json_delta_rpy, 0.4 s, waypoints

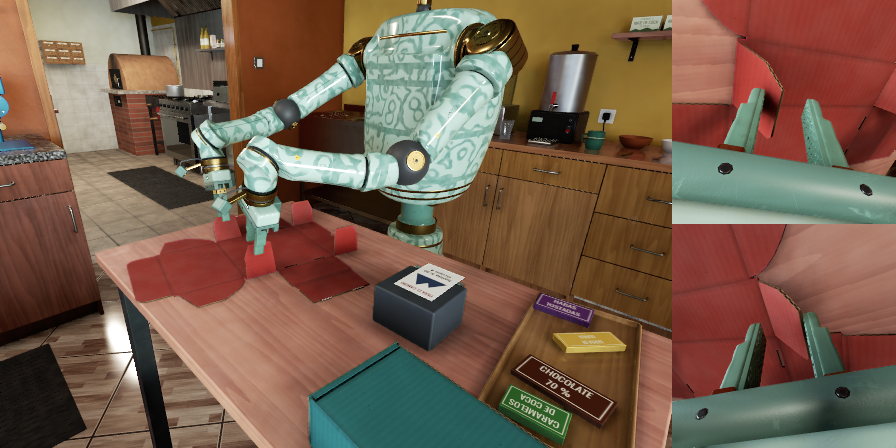R 567 -137 55, -1 28 -96, 3 -96 -28, 35. L 557 92 68, 1 -34 -94, 4 -94 34, 35. Base. Camera 788 832 414, -47 -80 -37, -86 50 2

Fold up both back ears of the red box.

{"right": {"position": {"x": 1.4, "y": 22.3, "z": 15.0}, "rotation": {"roll": -0.4, "pitch": -0.2, "yaw": -0.1}}, "left": {"position": {"x": 2.2, "y": -36.0, "z": -38.0}, "rotation": {"roll": -8.6, "pitch": -0.7, "yaw": 0.0}}, "base": {"forward": 0.0, "left": -0.1, "turn_left": 0.0}}
